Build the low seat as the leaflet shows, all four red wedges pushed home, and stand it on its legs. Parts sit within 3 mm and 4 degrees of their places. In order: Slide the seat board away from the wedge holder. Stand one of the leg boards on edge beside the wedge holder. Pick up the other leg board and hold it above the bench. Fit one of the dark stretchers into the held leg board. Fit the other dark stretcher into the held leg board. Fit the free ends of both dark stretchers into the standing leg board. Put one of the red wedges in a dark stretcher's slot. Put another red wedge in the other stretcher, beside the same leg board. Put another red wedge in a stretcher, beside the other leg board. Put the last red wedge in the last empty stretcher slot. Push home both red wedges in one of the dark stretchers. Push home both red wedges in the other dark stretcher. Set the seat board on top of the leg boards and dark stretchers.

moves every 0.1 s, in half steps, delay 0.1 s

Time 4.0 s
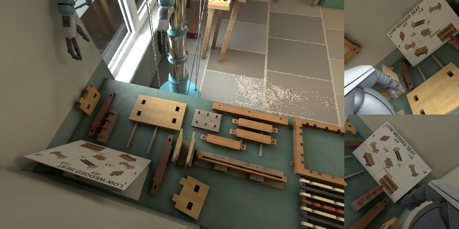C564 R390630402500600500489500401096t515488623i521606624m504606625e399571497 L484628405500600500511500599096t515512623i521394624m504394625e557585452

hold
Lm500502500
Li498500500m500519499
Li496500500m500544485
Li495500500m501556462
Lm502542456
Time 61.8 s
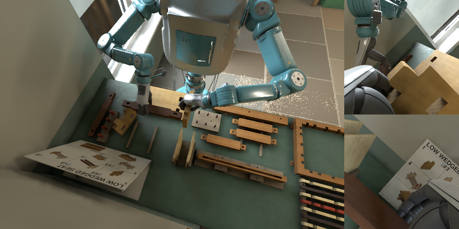C564 R462671342503599490475491404037t516517625i521569625m504570625e414643419 L511667340485599504595515472015t515469624i521438625m504438626e608636349

hold
hold
R507502501504502498500
R514502502508504500500
R516502501
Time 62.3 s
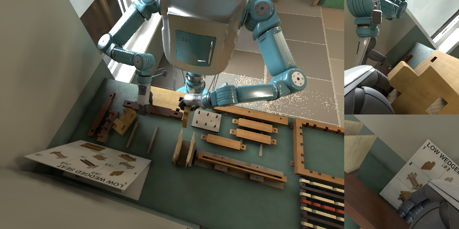C564 R463671342503599490474491404037t516517625i521569625m504570625e414643418 L511667340485599504595515472015t515469624i521438625m504438626e608636349

R513500498
R513500498
R514498496e505496488
R510498498t500514497
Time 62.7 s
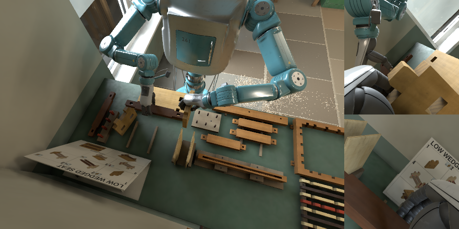C564 R467672342503600493473494404037t516517625i521569625m504570625e417643415 L511667340485599504595515472015t515469624i521438625m504438626e608636349

hold
hold
hold
R518500495t501516497
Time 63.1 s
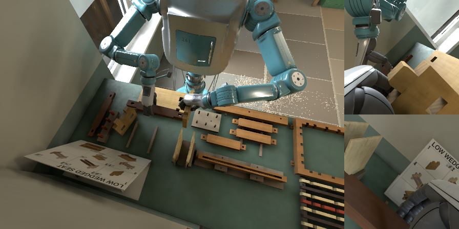C564 R468672342503600493473494404037t516517624i521569625m504570625e417643414 L511667340485599504595515472015t515469624i521438625m504438626e608636349

R535500488t501517497i499489497m500496499
R545498486
R542498487
R535498491
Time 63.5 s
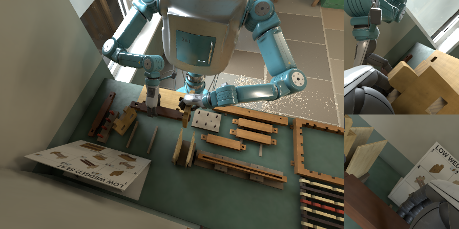C564 R474672340503600493473494404037t515517624i520569625m504570625e422644409 L511667340485599504595515472015t515469624i521438625m504438626e608636349

R528500493
R517498496
hold
R500498500499500499500
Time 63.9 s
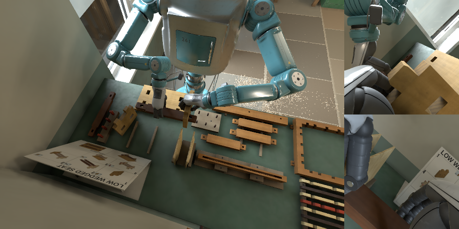C564 R480672338503600493473494404037t515517624i520569625m504570625e426645405 L511667340485599504595515472015t515469625i521438625m504438626e608636349

hold
hold
L500498500500502500500t501485495m500505497
L501498501501504501500t501484495m500506497
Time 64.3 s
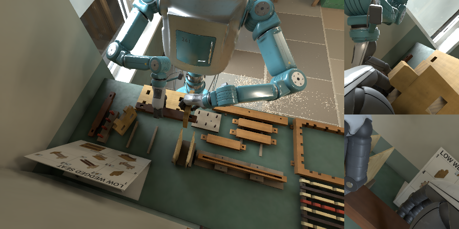C564 R480671338503600493473494404037t515517624i520569625m504570625e426645406 L511667340485599504595515472015t515469625i521438625m504438626e608636349

L503498500503502511500i499509497
L504500498505500518500
L504500498505500518500
R500500500t501513498i500491498m500497499 L501500499505500515500
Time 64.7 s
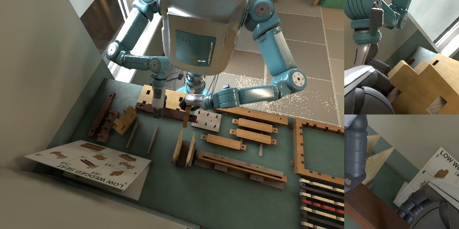C564 R480671338503600493473494404037t515517624i520569625m504570625e426645406 L512667340478597506593523471015t515469624i521438625m504439625e610637350

Rt500504500i500497500m500499500 L500498500502500510500
Rt500499500i500501500m500501500 L500498500
R501500501t500499500i500501500m500501500
Rt500498500i500502500m500502500
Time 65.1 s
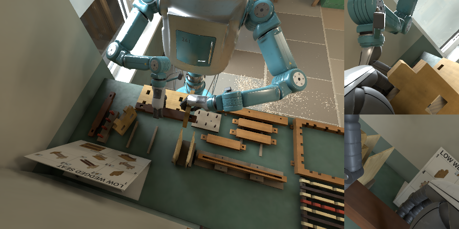C564 R480671338503600493473494404039t515516624i520570626m504571625e426645406 L512667340471596508591530472015t515469624i521438625m504438625e612639352

Rt500498500i500502500m500502500
Rt501495500i500507500m500507500
Rt501494500i500509500m500509500
Rt501497500
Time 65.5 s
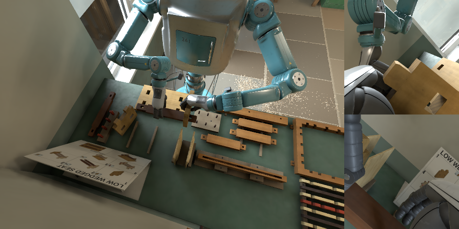C564 R480671338503600493473494404045t515513624i520574626m504574625e426645406 L512667340472596508591529472016t516469624i521438625m504438626e612639352

Rt500501500
Ri501502500
hold
hold
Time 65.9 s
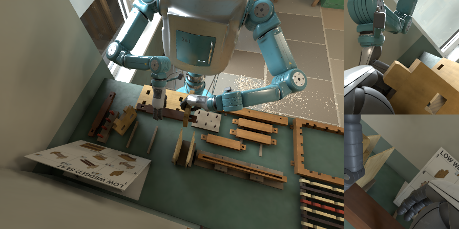C564 R480671338503600493473494404054t515512624i521581626m504581625e426645406 L512667340472596508591529472016t516469624i521438625m504438626e612639352

R500470500
R496442502500502500500t500502500i500498500m501498500
R476434505500512500500t500505500i500497500e491464486
R452444511503522500500t500502500i500498500
